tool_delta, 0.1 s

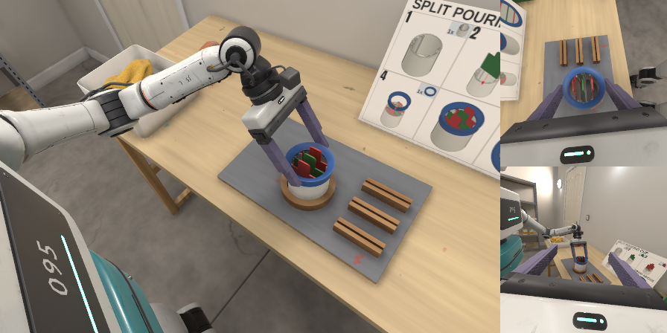R 171 261 -15, -31 7 95, 95 -1 32, 128. L 57 512 376, 42 85 -30, -59 1 -80, 100. Base. Camera 1424, -10 80 59, 99 12 0

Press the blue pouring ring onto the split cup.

R499502501500500500500 L492499513499497500490 B500500500
